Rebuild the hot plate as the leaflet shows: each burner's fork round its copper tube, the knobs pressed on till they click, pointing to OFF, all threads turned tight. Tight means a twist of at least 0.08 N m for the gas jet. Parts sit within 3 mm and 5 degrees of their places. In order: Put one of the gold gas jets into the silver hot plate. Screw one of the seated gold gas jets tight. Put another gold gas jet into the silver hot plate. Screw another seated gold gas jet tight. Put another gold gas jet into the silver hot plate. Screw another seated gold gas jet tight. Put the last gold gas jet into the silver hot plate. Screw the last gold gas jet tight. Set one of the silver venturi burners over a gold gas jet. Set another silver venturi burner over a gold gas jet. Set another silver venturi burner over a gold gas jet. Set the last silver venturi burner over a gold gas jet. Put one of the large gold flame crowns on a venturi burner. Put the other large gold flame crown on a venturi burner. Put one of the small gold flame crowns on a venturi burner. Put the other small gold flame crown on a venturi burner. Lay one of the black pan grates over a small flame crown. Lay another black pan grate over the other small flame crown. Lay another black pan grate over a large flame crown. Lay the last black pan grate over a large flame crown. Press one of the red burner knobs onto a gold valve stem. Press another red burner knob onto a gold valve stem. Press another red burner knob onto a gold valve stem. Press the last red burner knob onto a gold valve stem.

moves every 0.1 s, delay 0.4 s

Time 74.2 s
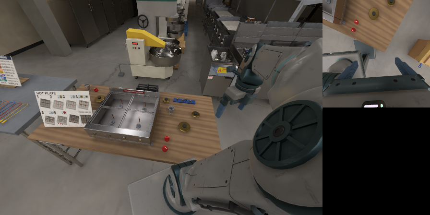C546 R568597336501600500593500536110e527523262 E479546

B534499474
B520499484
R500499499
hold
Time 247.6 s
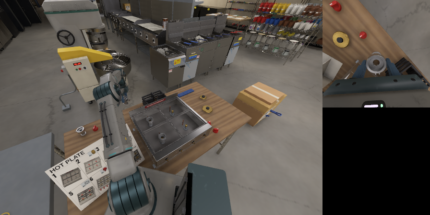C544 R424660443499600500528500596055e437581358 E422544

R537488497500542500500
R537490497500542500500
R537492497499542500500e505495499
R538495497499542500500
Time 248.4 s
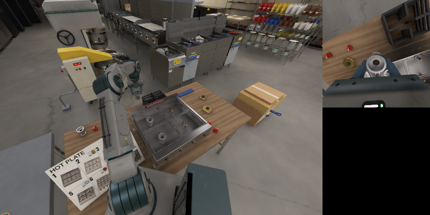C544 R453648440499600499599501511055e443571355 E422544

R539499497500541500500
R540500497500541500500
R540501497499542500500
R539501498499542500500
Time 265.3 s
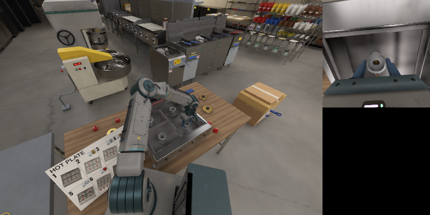C544 R545687395500600501415501447055e475583365 E422544

R499495500
R499489501
R500480500
R500471499
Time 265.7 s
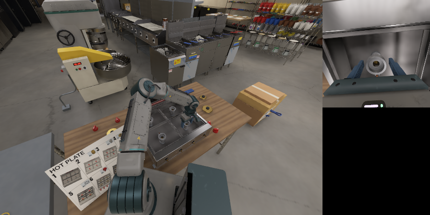C544 R545687394500600500415500447073e475584365 E422544

R500465499
R500462500
R500469500
R500483500
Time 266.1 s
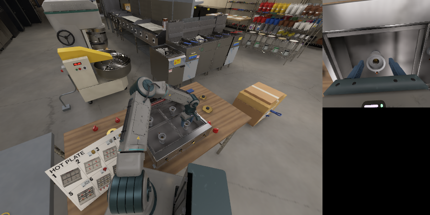C544 R545682395500600500415500447073e473579363 E422544

hold
hold
R475501499500489499500e480493496
R450500499500478499496e463484490
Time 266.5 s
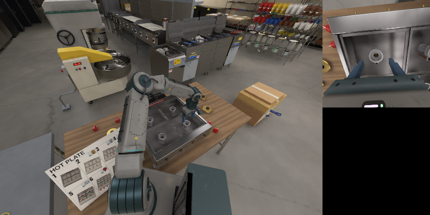C544 R545669395500600500415500447073e472573361 E422544

R433500499500471500500e455478485
R434500499500471500500
R436501499500472500500
R435500499500472500496
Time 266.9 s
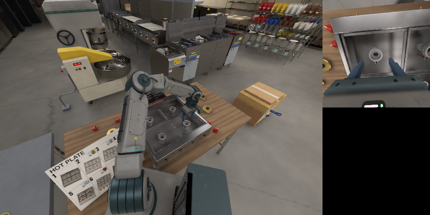C544 R542669394500600500417500444073e469572360 E422544

R435499498499472500500
R435500499499472500500
R435500499500472500500
R435500498500472500496
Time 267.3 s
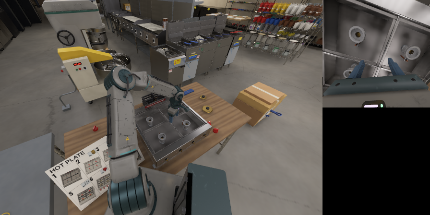C544 R513669395501600501450501413065e449562351 E422544

R436500498500472500500
R436501499500472500500e474494479
R435501499499472500500e475497480
R435500499499472500496e477498481
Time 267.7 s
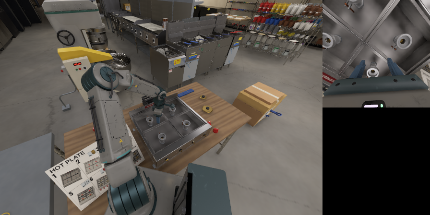C544 R487669395501600501487501401061e437556342 E422544

R436500499500472501500e479498483
R436501499500472501500e480500485
R436503499500472500500
R435504499500471500496
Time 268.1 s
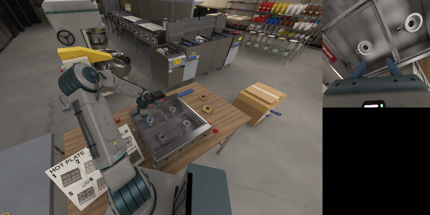C544 R461669394501600500527500404057e427553334 E422544

R436505498500471500500
R436506498500471501500
R437509499500471500500
R439514499500472500496
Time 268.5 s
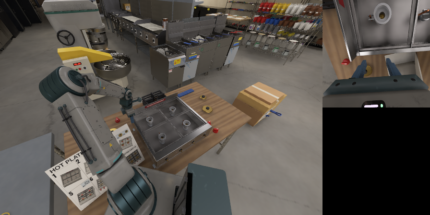C544 R435670394501600500562500421053e419554328 E422544

R449526499500475500500
R462538499500480501500
R480547500500487501500
R493547500500493501500
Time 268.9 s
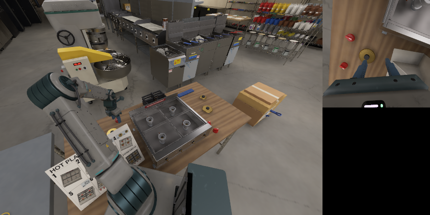C544 R409673394501600500588499453049e411559326 E422544

R500531500
R501512500
hold
hold
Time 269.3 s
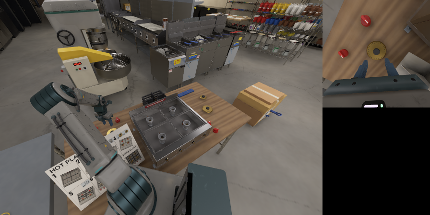C544 R396688394501600500597499476049e407571331 E422544

hold
R501510500
R502521499
R503528499
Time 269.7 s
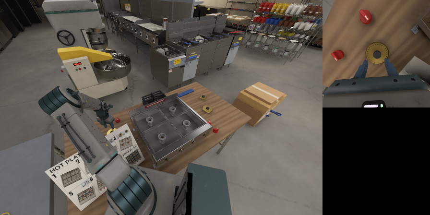C544 R396694394500600500597500477049e407573333 E422544

R502527499
R502523499
R501520499
R500514500
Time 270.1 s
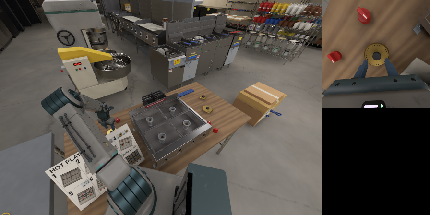C544 R397701394500600500597500477049e406577335 E422544

R499509500
R500504500
hold
hold
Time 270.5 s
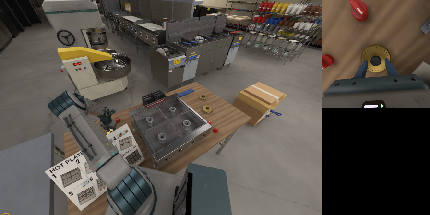C544 R397709394500600500597500477049e406582338 E422544

R500500500500500500460
R500500500500500500460
R500500500500500500469
hold
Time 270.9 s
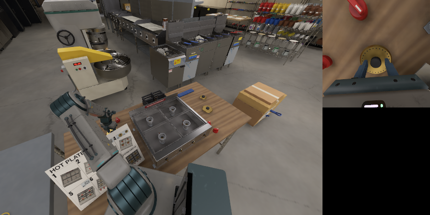C544 R397710394500600500597500477049e405583338 E422544

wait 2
R500479500500499500500e500486492
R500457500500498500500e502470484
R499438500501497501500e506458479
R501433499500496500500
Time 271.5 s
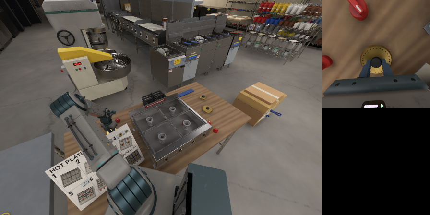C544 R397710394500600500597500477031e405583338 E422544

R502432500500495500500
R506433501500493500500
R519439500500490500500
R534446501500487500500
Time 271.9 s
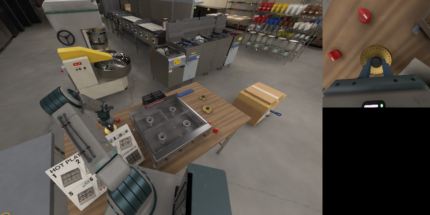C544 R397690393500600500598500481031e407569331 E422544

R550459502500484500500
R558471502500482500500
R563482501500481499500
R565488502501480499500
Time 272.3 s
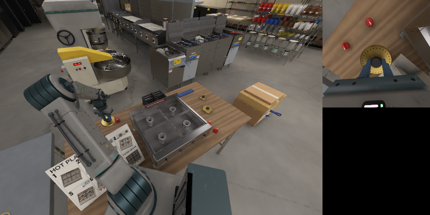C544 R404666394500600500600500494031e416554324 E422544

R566493502501480500500
R566496502500481500500
R566499501500482500500
R566501501500482499500
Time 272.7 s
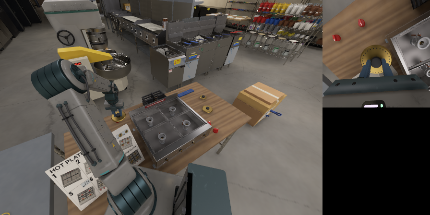C544 R428657394500600500598499520031e431544324 E422544

R566503501500481499500
R566504502500481500500
R565506502500482500500
R566506502501482500500
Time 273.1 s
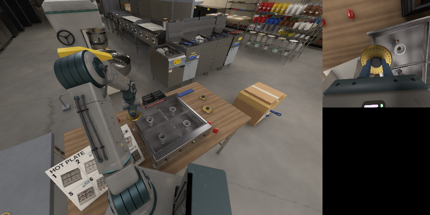C544 R455657394500600500589500545031e446540328 E422544

R565506501501482499500
R566506501500482499500e534508512
R566506501500482499500e534510513
R565507502500482500500
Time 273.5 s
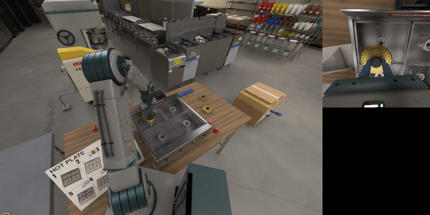C544 R481660395500600500575500566031e460541333 E422544

R565506502501482500500
R566506501501482500500
R566506501501481499500
R564507501500482499500
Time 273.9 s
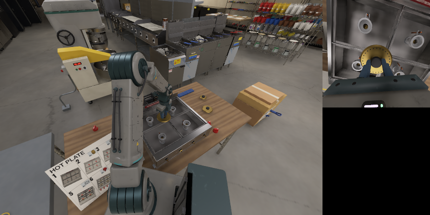C544 R508663395501600500556500583031e475545338 E422544

R553512501500485499500
R540516501501489500500
R522512500501494500500
R508504500
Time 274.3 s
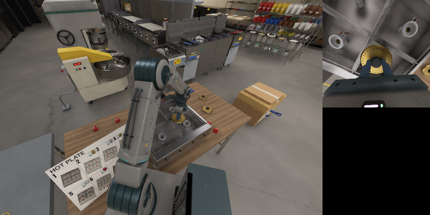C544 R534666395501600500533500595031e492551341 E422544

hold
hold
hold
R500504499499500499500
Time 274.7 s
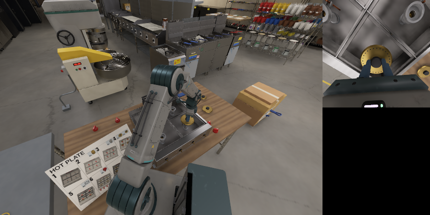C544 R545671395500600501523499597031e500556343 E422544

R500509499
R500512499
R500510500499500500500
R500508499
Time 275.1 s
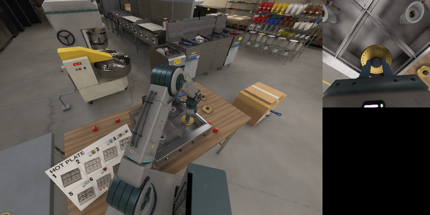C544 R545672395501600500523499597031e500556343 E422544

R499508500
R500508500
R500507500
R500503500
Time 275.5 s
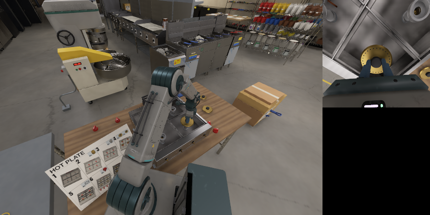C544 R545676395502600499523501597031e500559345 E422544

R500501499
R500499499
hold
hold
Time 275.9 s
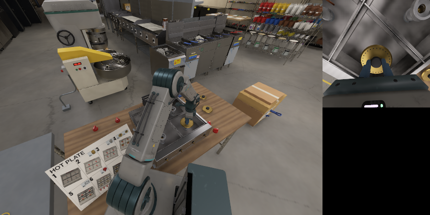C544 R545680395502600499523501597031e501561346 E422544

R500500500500500499519
hold
hold
hold
R500495499
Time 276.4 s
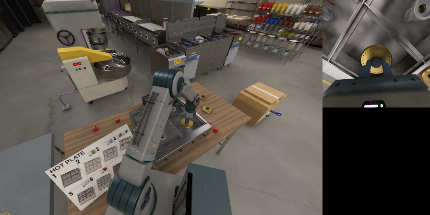C544 R545680395502600499523501597039e501561346 E422544

R499487499
R499475500
R499464501
R499466500
R499480500
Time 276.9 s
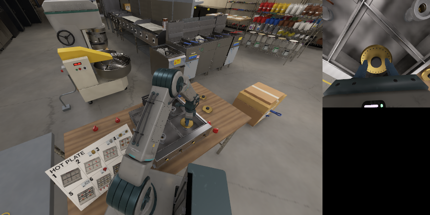C544 R545679395502600499523501597050e500560346 E422544

hold
hold
hold
hold
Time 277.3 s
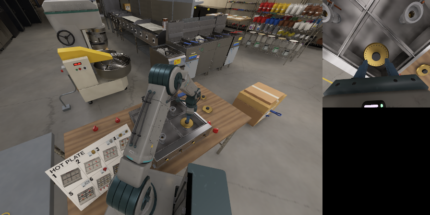C544 R545666395502600499523500597050e498554342 E422544

B497500506
B492500515
B486500528
R500500500 B480499539
R499500500500499500500 B475499550
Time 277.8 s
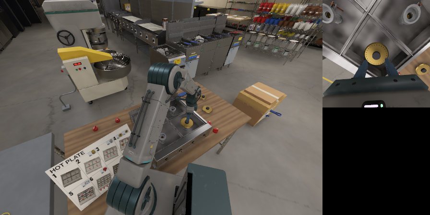C544 R545666395502600499523501597050e498554342 E422544

B470498559
R500500500 B466498566
B462497574
B459497578
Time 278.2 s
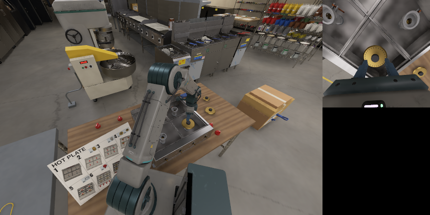C544 R545666395502600499523500597050e498554342 E422544

B457497583
B456497584
B456496587
R499500501 B456496586
